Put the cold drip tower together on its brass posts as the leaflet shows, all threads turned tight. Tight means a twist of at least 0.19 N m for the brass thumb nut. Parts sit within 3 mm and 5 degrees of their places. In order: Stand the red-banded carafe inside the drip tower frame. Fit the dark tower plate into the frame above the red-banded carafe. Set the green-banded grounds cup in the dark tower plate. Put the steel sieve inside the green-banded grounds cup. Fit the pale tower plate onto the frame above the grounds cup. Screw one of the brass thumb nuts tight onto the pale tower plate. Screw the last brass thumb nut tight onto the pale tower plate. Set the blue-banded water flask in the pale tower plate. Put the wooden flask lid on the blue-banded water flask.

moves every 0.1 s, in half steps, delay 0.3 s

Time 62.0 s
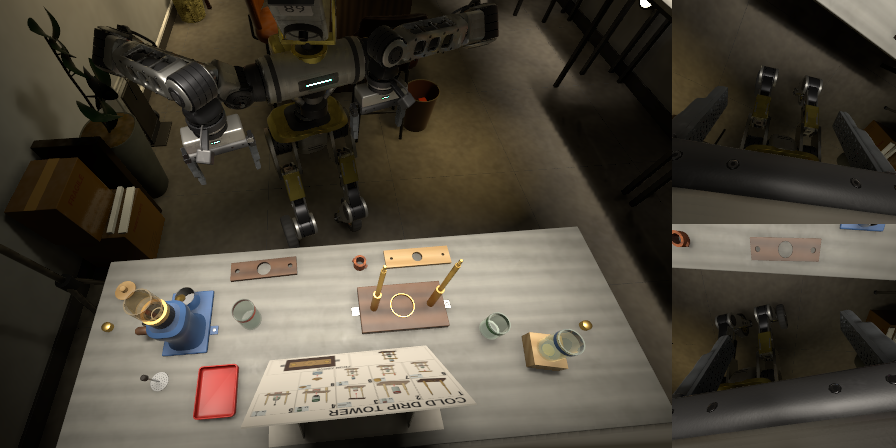C560 R441643367500600500407500464110e387601413 L524654411500600500407500464110e582611451

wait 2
R496500499
R489498498498504500500
R483496498496506499500
R477496497496508499500e487500515
R470496496496508499500e484500520
R464494496494510499500e481502523
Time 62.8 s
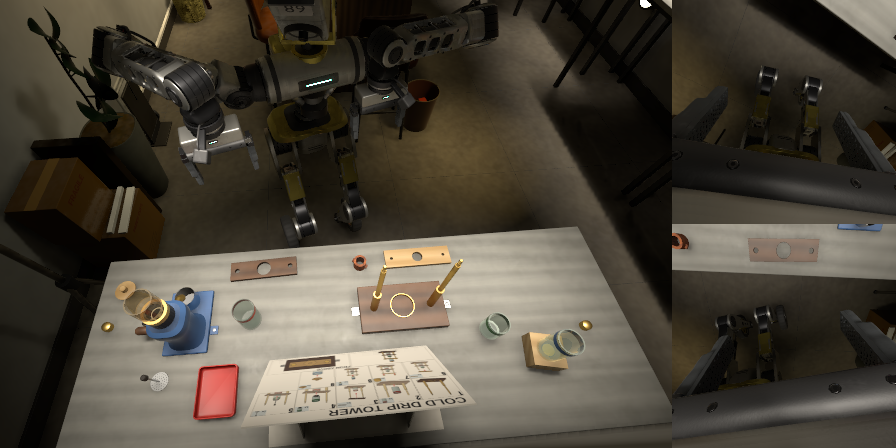C560 R439642367500600499406500467110e385602414 L524654411500600500407500464110e582611451

R458496497494512499500e477506524
R454496498493514497500e473510527
R450498497493514497500e470514529
R446500498493516497500e468516530
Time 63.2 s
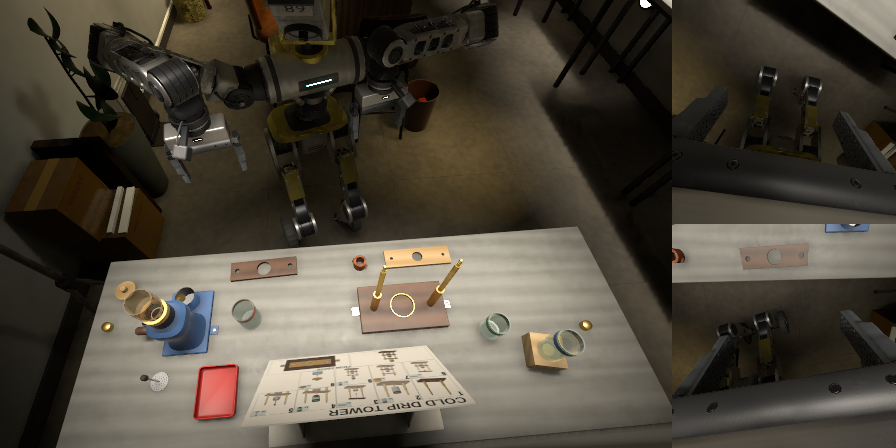C560 R431641366501600494403499474110e381602419 L524654411500600500407500464110e582611451

R445504500493516495500e466520532
R445506502492516494500e465524535
R445510502494516493500e466530532
R448516504496516493500e465534528
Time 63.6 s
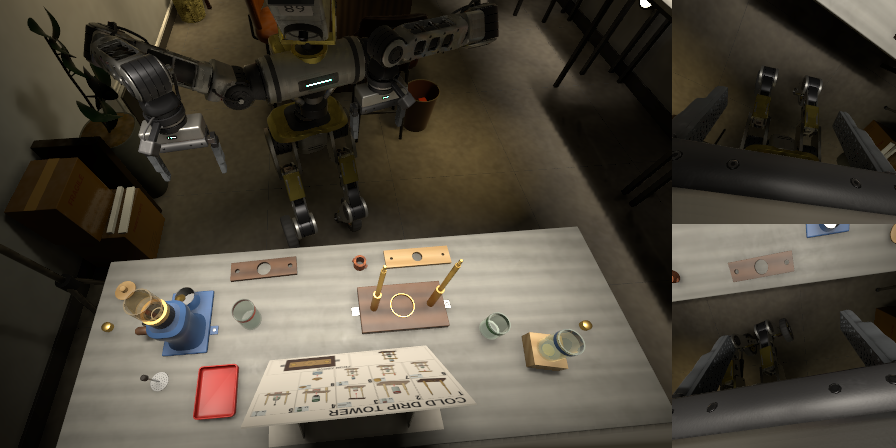C560 R419641366503599489401501485110e373606426 L524653411499600500407500464110e582611451

R451522503496514493500e467538526
R456524504494514491500e469542526
R464528502496512491500e470548521
R471532500496510491500e473550514
